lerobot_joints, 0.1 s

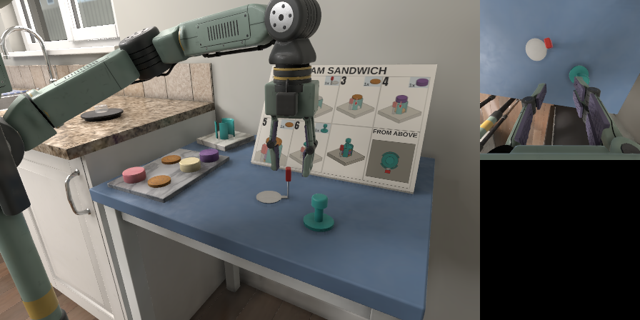R joints 40 113 89 79 68 95 -107, 302 -565 122, 0 0 -100, -23 -97 0, 48. Torso joints 566. Base. Camera -221 -557 338, 92 16 -37, 15 -99 -5
{"j1.pos": 40.3, "j2.pos": 112.7, "j3.pos": 89.0, "j4.pos": 79.3, "j5.pos": 67.9, "j6.pos": 95.0, "j7.pos": -107.2, "grip.pos": 40, "t1.pos": 566.1, "forward.pos": 0.0, "left.pos": 0.0, "turn_left.pos": 0.0}

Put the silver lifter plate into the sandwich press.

{"j1.pos": 38.9, "j2.pos": 112.8, "j3.pos": 88.9, "j4.pos": 79.7, "j5.pos": 67.7, "j6.pos": 95.0, "j7.pos": -107.3, "grip.pos": 40, "t1.pos": 566.1, "forward.pos": 0.0, "left.pos": 0.0, "turn_left.pos": 0.0}
